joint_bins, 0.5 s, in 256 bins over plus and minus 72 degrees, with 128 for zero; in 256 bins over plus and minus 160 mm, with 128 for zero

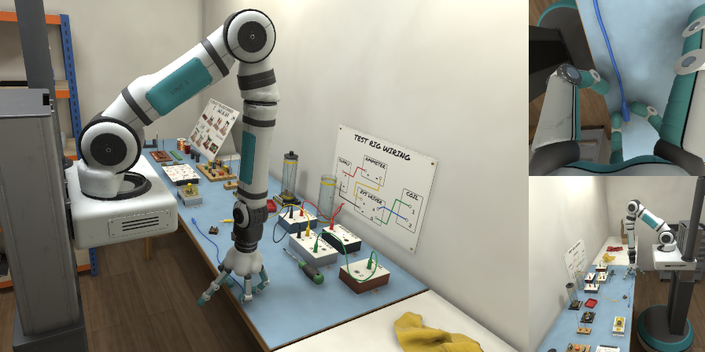R joints 17 44 137 62 4 -14, 341 -69 0, -4 7 -100, 43 -90 -8, 43, tips 0 -30 132, 113 -37 129, 17 23 131, -18 23 131, -113 -37 129. Torso joints 784. Base. Camera -39 -802 665, 47 80 -36, 87 -48 7

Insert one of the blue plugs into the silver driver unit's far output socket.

128 128 128 133 128 123 56 128 134 128 128 128 128 126 125 128 130 125 129 128 128 128 128 128 128 128
